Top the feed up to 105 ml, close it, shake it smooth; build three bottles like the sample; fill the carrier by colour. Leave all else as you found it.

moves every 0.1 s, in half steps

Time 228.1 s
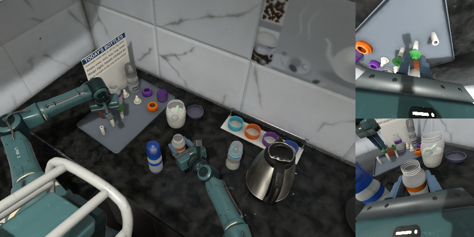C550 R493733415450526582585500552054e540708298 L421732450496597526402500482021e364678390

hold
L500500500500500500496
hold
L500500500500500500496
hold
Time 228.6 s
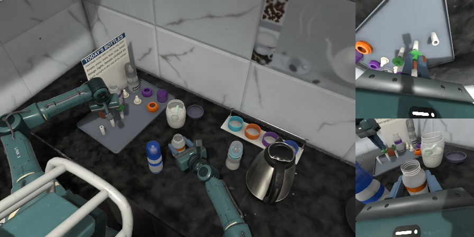C550 R493733415450526582585500552054e540708298 L421732450496597526402500482013e364678390

L500500500500500500497
hold
L500500500500500500497
L500500500500500500497
L500500500500500500497
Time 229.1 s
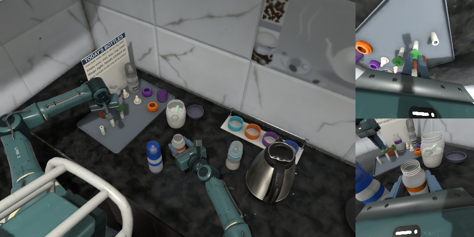C550 R493733415450526582585500552054e540708298 L421732450496597526402500482013e364678390

L500500500500500500497
L500500500500500500497
L500496500500500500497
L500478500500500500497
L500456500500500500497
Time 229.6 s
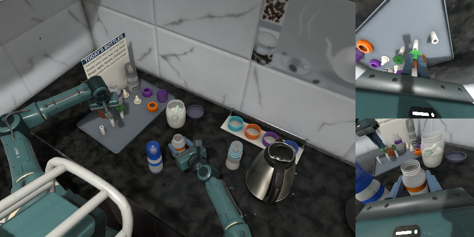C550 R493733415450526582585500552054e540708298 L421728450496597526402500482013e364678390

L500444500500500500497
L502442499500502500497
L510442497500508500497
L523444490500514500506e512482506
L547456478500526500500e517480509
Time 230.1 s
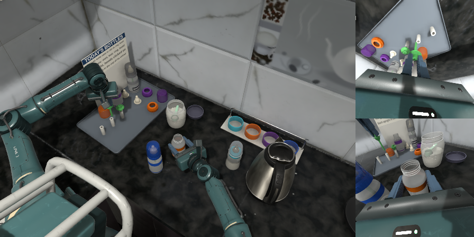C550 R493733415450526582585500552054e540708298 L425713448498597526401501490013e366675391

L571470464501536502500
L591478454501550502500
L603478449500562500500
L604478448499568498500
L602478448500568500500e548480518
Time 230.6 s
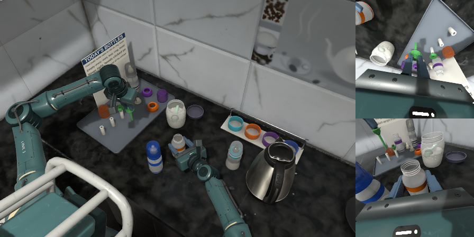C550 R493733415450526582585500552054e540708298 L450707436511597524409500541013e375671396

L598478450500568500500e552478518
L597478452500568500500e556480517
L597478449500568500500e561484516
L600478446499566498500e567484514
L602478445499564498500e576484512
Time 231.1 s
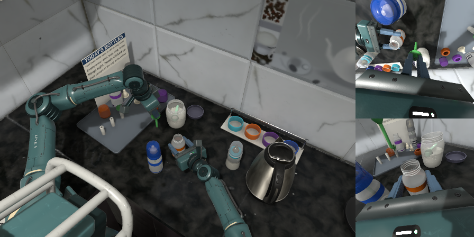C550 R493733415450526582585500552054e540708298 L477701422523597512451501587013e391666400

L600478446502558499500e580484508
L585486453502546499500e572488504
L564498465500532500500e557494501
R500500500 L538514480500518500500
L517528492499508498500
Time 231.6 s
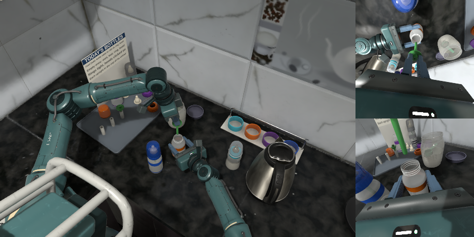C550 R494733415450526582585500552054e540708298 L495701413525597505481500598013e408664401

L503522498499504498500
L500508500
hold
hold
L498500501
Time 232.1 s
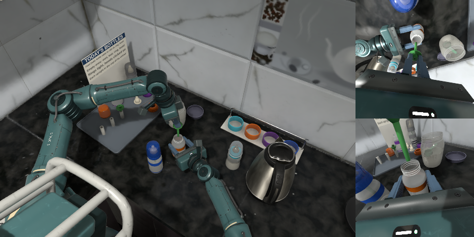C550 R494733415450526582585500552054e540708298 L495703412526597504482501598013e408665402

hold
hold
hold
L500512503500500503500
L500526503
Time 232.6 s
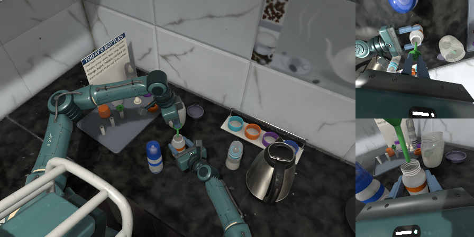C550 R494733415450526582585500552054e540708298 L495704413525597504482501598013e408665402

L501540502
L500544500
L500548500498500501500
L498548501
L498542501
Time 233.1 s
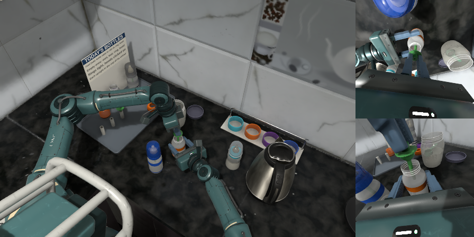C550 R494733415450526582585500552054e540708298 L495716413524597503482501598013e408670403

L500530500
L502522499e500500500
L502518499500500500519
L500512500
hold
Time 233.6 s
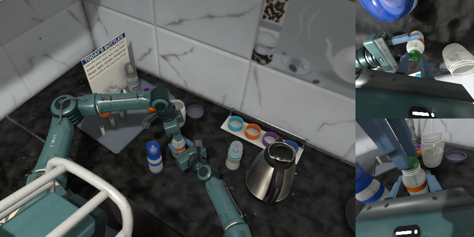C550 R493733415450526582585500552054e541708298 L495721413524597503482501598031e407672403

hold
hold
hold
L496476501500498500500
L492456503500496500500
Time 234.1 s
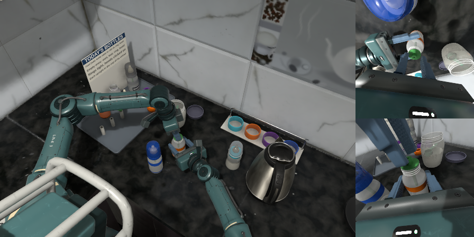C550 R494733415450526582585500552054e541708298 L494718413524597503481501598032e407671403

L484456515503492500500
L472472532503484500500
L459494558504474502500
L448516576504464502500
L438528592506452501500
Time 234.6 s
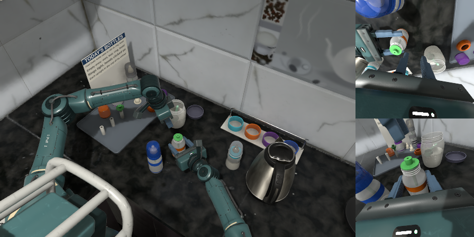C550 R494733415450526582585500552054e541708298 L484715427521597512459498591032e401670402

L432530602510444500500e462506497
L432530605512438499500e466506496
L432528602513438494500e472506497
L431528600514438492500
L432526602514438489500
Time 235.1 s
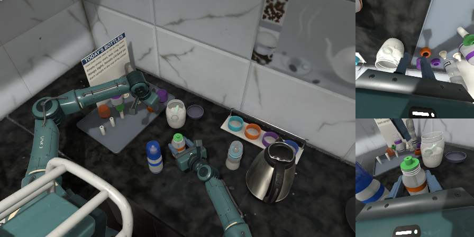C550 R494733415450526582585500552054e541708298 L466723454513594533416493554032e392673401

L431528603516440488500
L431528603516444488500
L434526598514452486500
L443524589513464487500
L455518566509476493500e507506502
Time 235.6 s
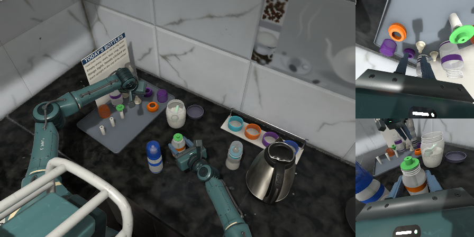C550 R494733415450526582585500552054e541708298 L448730480505588548401499512032e390678401

L471512544506486495500
L487504523503494498500
hold
hold
hold
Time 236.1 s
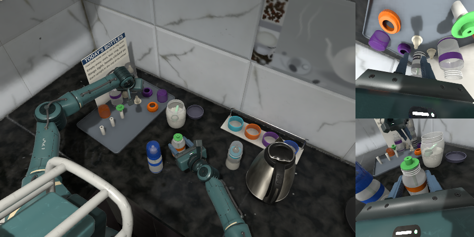C550 R494733415450526582585500552054e540708298 L445731484504587550400500508032e392678402

hold
L499524506
L501546512
L503556513
L503548513
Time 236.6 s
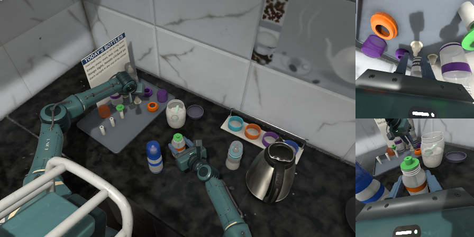C550 R494733415450526582585500552054e540708298 L445740486504587550400500508032e394681402

L501528507
hold
L500500500
L498500501500500500497
hold
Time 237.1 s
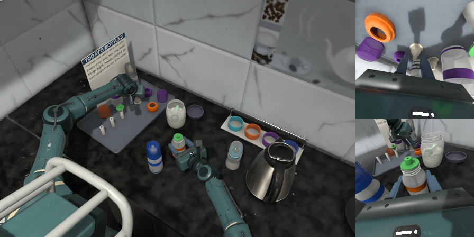C550 R494733415450526582585500552054e540708298 L445743487504587550400500508029e396683402

L500500500500500500497
L502500499500500500497
L502500499500500500497
L500500500500500500497
L500500500500500500497
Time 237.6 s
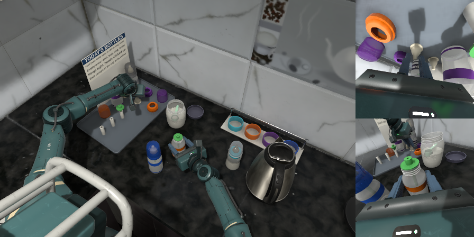C550 R494733415450526582585500552054e540708298 L446743487504587550400500508021e396683402

L500500500500500500497
L500500500500500500497
L500500500500500500497
L500500500500500500497
L500500500500500500497
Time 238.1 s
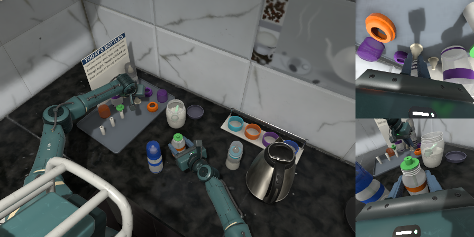C550 R494733415450526582585500552054e540708298 L446743487504587550400500508014e396683402

L500500500500500500497
L500500500500500500497
L497500500500500500497
hold
L500502500
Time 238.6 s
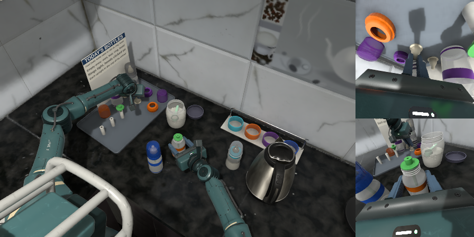C550 R494733415450526582585500552054e540708298 L445742487504587550400500508010e395683402

hold
hold
L500476500500502500500
L502448496500506500500
L501422482500518500500
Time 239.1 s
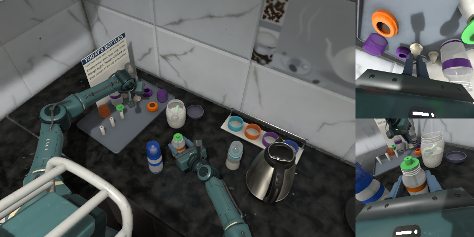C550 R494733415450526582585500552054e540708298 L446735486506587550401500512010e394681402

L501412463500530500500e447466488
L512418447500538500500e445468485
L528432432500542500500
L548448416500550500500
L564458404500560500500
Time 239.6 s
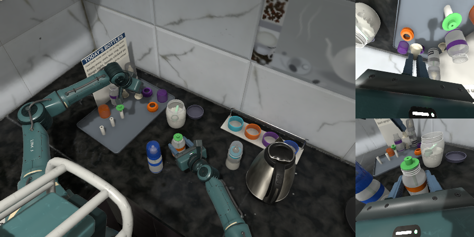C550 R494733415450526582585500552054e541708298 L453717468525586544413500550010e381675399

L575468398500566500500
L579474397500568500500
L579480397500568500500e507494502
L579482397500566500500e517488505
L579482397500564500500
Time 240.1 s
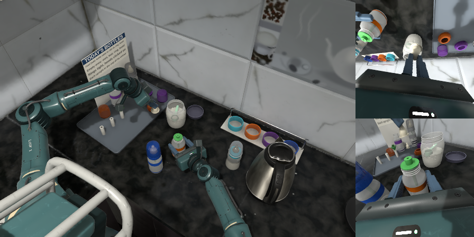C550 R494733415450526582585500552054e540708298 L474710441546586522458499591010e381673398

L578484395500562500500
L576486396498558501500
L573486402497550500500
L561492419499538498500e546490510
L546502438500526500500
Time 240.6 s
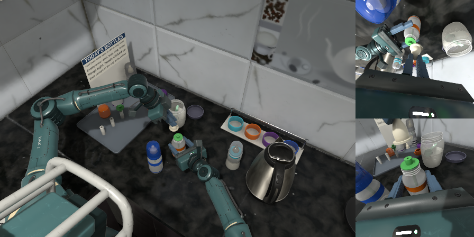C550 R494733415450526582585500552054e540708298 L493707416550587499502500600010e392672401

L527516463500516500500
L510530484499508498500
L502524496499504498500
hold
hold
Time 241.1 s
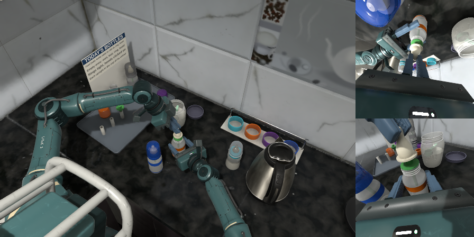C550 R494733415450526582585500552054e540708298 L495712412550586495508500600010e394673402

hold
hold
L500508500
L502516499501500502500
L502518499
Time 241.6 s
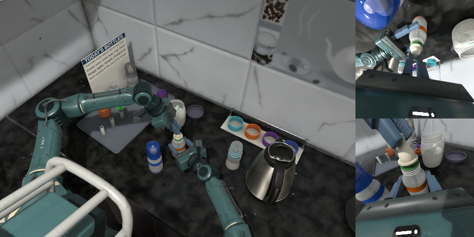C550 R494733415450526582585500552054e540708298 L496714412550587496508500600010e395674402

L500514500500500500521
L500510500
hold
hold
hold
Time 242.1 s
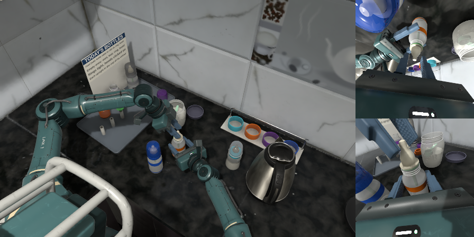C550 R494733415450526582585500552054e540708298 L496715412550587496508500600031e395675402

hold
hold
hold
L493478501
L487456503500498500534
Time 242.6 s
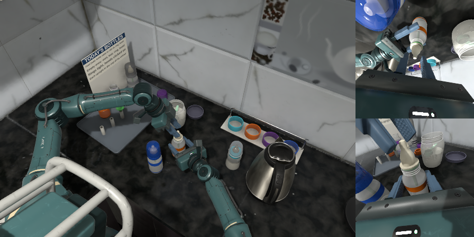C550 R494733415450526582585500552054e540708298 L495712412550587496508500600033e394674402

L482446506501496502500
L479450512501494502500
L471470528500488503500
L462496548498482504500e478494495
L450516572498470504500e468498492
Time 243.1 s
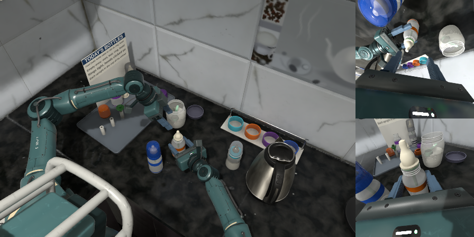C550 R494733415450526582585500552054e540708298 L487705420548588501497500600065e390671401

L441528590499460506500
L437534601499452506500
L435538605501446504500
L435542605501442502500
L439546604502442499500
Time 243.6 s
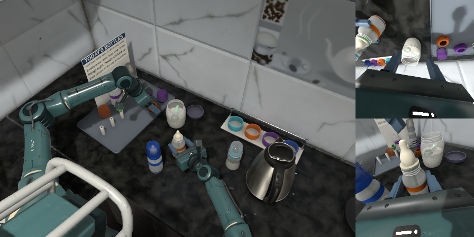C550 R494733415450526582585500552054e541708298 L469715447539589522450500587065e383674399

L449554604503444498500e501508502
L461564599503448498500
L479572586505456496500
L493574569503466495500
L503562549503478495500
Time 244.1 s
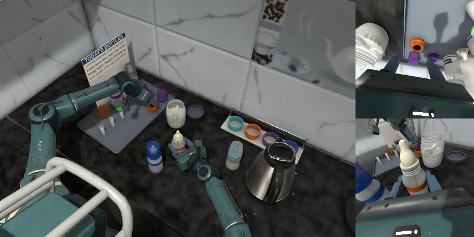C550 R494733415450526582585500552054e540708298 L462732470530587539420500560065e387678401

L508544529503486498500
L509522511
hold
hold
hold
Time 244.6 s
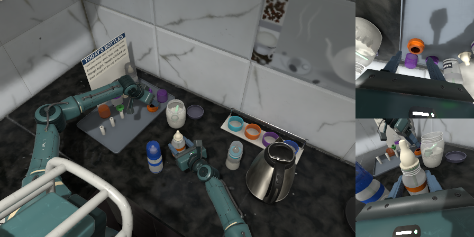C550 R494733415450526582585500552054e540708298 L463737473529587541418500557065e390681401

hold
L505522506
L510546513
L510556513
L509546511
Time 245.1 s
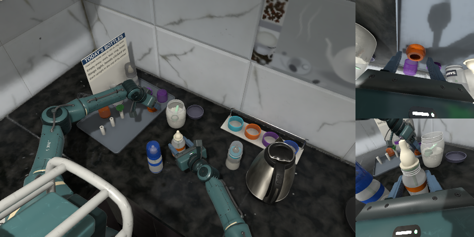C550 R494733415450526582585500552054e540708298 L465746475529587541418500557065e394684402

L505526506
Le507498502
hold
L500498500500500500492
hold
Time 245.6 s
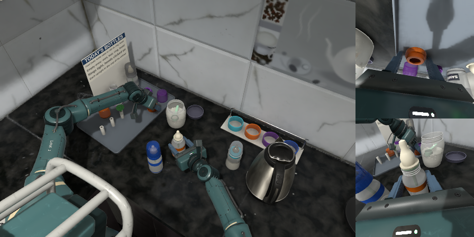C550 R494733415450526582585500552054e541708298 L465748475529587541418500557058e396685402

L497500500500500500492
L497500500500500500492
L500500500500500500492
hold
hold
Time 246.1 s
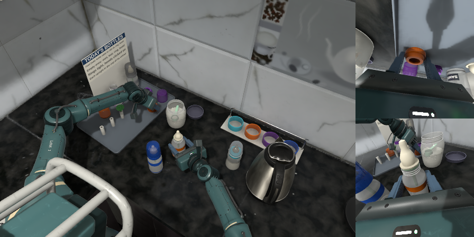C550 R494733415450526582585500552054e541708298 L465748475529587541418500557051e396685402

L500500500500500500492
hold
hold
L500474500
L500442500
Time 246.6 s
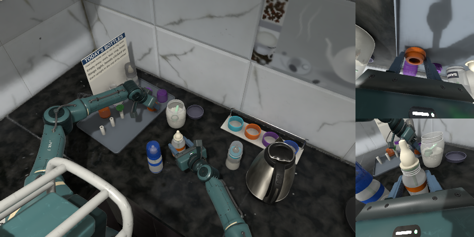C550 R494733415450526582585500552054e541708298 L465744475529587541418500557051e395684402

L502410493
L508394484
L515384470e490454497
L521386455e492450496
L531400432
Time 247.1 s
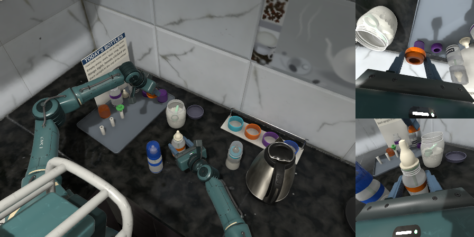C550 R494733415450526582585500552054e540708298 L469715468529586541418500557051e392673402

L541422414
L550446399
L553468389
L556486384e518482501
L558498383e527482502
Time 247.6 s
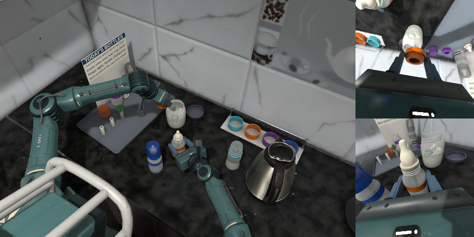C550 R493733415450526582585500552054e540708298 L483704439529586542418500557051e393668401

L556502384e538486503
L554504388e545486502
L545508406
L534516427
L521532458
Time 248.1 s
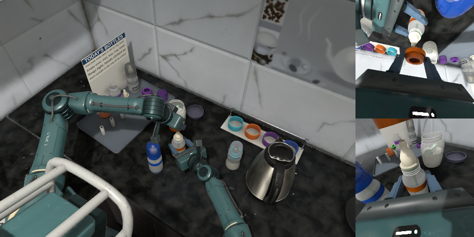C550 R494733415450526582585500552054e540708298 L495707414529586542418500557051e404664402

L509548483
L502554496
L500548500
L500528500
hold
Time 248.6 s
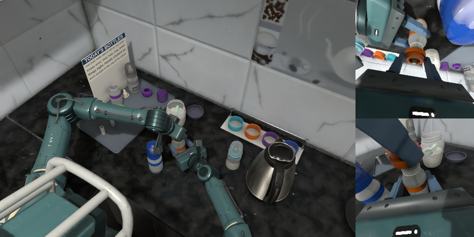C550 R494733415450526582585500552054e541708298 L495718413529586541418500557051e405669402

hold
hold
hold
L499502506490500497500
L496504508482500494500
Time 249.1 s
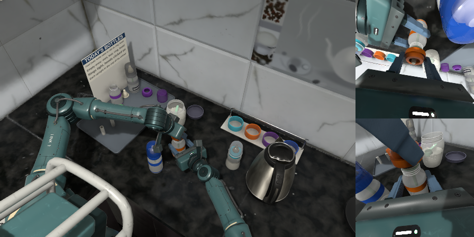C550 R494733415450526582585500552054e540708298 L495718414530588537418504557051e405670402

L496508508478500492500e482504499
L498510504482500494500
L500506500489500496500
L502504496
L503502495503500500500
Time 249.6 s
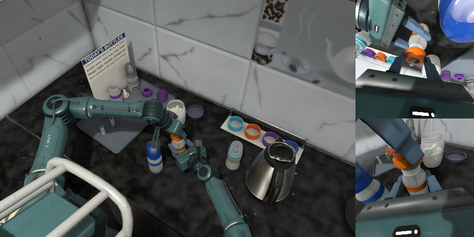C550 R493733415450526582585500552054e541708298 L495720414534590528418513556051e401671402

L503502495507500502500
L502502496512500506500
L500502497516500508500
L499502498518500506500
L500504500515500506500
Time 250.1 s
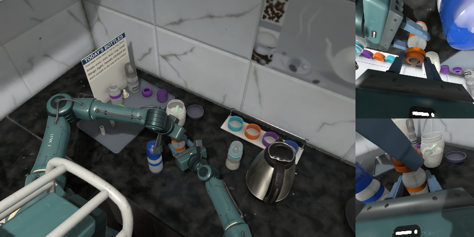C550 R494733415450526582585500552054e541708298 L495720413529587539418502557051e404670402

L500506500
L500508500
hold
hold
hold
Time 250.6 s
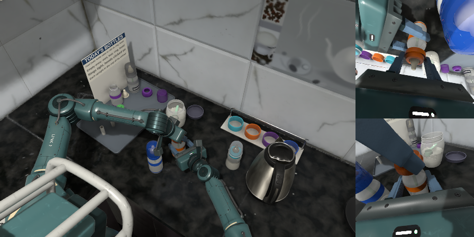C550 R494733415450526582585500552054e541708298 L495721413528587541418500557051e406670403

L500506500
L500512500500500500515
L500510500
hold
hold
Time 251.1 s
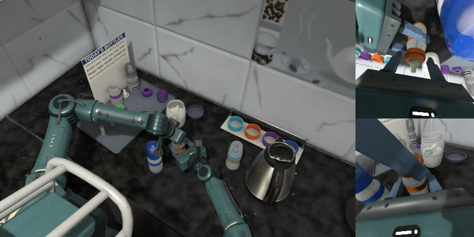C550 R494733415450526582585500552054e541708298 L495723413528587541418500557066e406671403

hold
hold
L496478495
L494458492499496498500
L491442489493488498500
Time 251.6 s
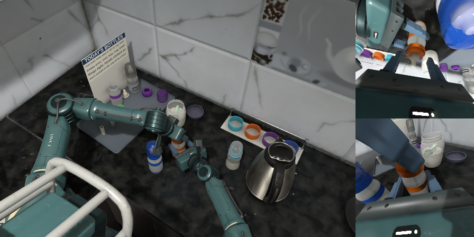C550 R494733415450526582585500552054e541708298 L494717412528587540417501555066e405669402

L494436489485478497500
L495426491475464494500e511466494
L496420495469452494500e519460492
L498418497468446495500
L499426498470446498500
